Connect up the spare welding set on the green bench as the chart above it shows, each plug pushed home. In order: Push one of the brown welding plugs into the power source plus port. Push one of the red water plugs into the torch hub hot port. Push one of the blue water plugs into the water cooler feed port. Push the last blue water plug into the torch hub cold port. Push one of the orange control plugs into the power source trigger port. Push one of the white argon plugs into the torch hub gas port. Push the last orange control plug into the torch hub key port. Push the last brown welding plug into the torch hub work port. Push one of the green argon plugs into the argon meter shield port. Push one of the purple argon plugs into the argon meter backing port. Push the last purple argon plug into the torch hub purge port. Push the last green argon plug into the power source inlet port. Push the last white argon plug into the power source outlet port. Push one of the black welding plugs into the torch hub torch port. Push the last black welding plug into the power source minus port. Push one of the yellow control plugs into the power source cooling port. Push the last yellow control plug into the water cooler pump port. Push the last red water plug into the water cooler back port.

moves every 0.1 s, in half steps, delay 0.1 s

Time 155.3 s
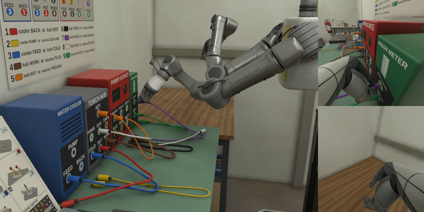C516 R566555710459591488479503598018t515527634i516575636m507547580r489543571e574571639 L477596610445582514522497598002t516463634i517437636m507451568r489453560e558574558

Lt500501500
Lt500501500i500500499
L502496498t500503500i500498500
Li500497500
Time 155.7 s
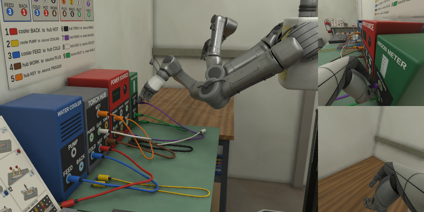C516 R566555710459591488479503598018t515527634i516575636m507547580r489543571e574571639 L477596611445582515522497598005t516465634i517435635m507451568r489453560e558574558

L502500498
L502504498m500502503r500502504
L502504498t500499501i500503500m499502512r500503511
Lt501497501i500505500
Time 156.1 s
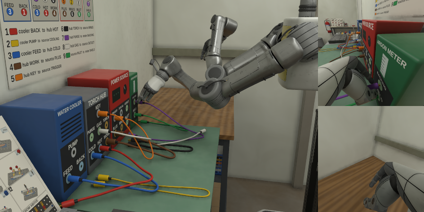C516 R566555710459591488479503598018t515527634i516575636m507547580r489543571e574571639 L477596611445582514522497598007t516467634i517433636m507454572r489456565e558574559

Li500505500
Lt501495500i499500500
Lt501495498i501506498
Lt502480493i504521492m500500498r500500498
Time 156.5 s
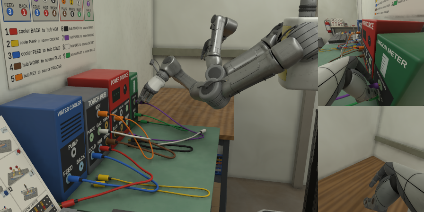C516 R566555710459591488479503598018t515527634i516575636m507547580r489543571e574571639 L477596611445582515522497598003t516464635i517435636m506453580r489456571e558574558

Lt504467484i507535482m501500496r500500497
Lt505461480i508539477r500500497
L500498498t505462480m500500497r500500497
L496498499t505462481m500500497r500500497
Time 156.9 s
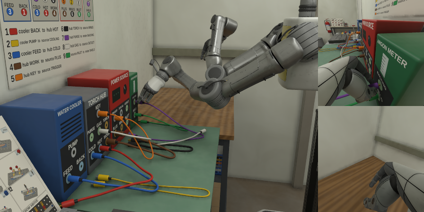C516 R566555710459591488479503598018t515527634i516575636m507547580r489543571e574571639 L477596611445582514522497598000t517462634i517438635m507453576r489456568e558574559

L490498499t504462481m500500497r500500497
L484498500t504463481m500500497r500499497
L480500503t504462481m500500497r500499497
Lt504462481m500500497r500499497
